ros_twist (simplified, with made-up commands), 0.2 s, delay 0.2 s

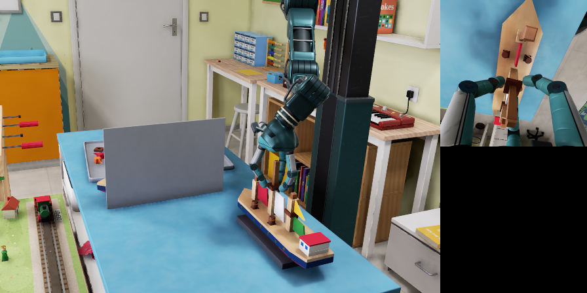R 311 521 148, 1 2 -100, -99 12 -1, 37, tips 0 -27 152, 24 14 152, -23 13 152. Base. Camera 690 1544 624, -21 -92 -34, -98 21 3

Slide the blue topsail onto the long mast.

twist: {linear: {x: 0.000, y: 0.000, z: 0.036}, angular: {x: 0.00, y: 0.00, z: 0.00}}
gripper: {position: 0.043}
thumb: {thumb_x: 0.000, thumb_y: 0.000, thumb_z: 0.000}
index: {index_x: 0.000, index_y: 0.000, index_z: 0.000}
middle: {middle_x: 0.000, middle_y: 0.000, middle_z: 0.000}
cmd_vel: {linear: {x: 0.000, y: 0.000}, angular: {z: 0.00}}
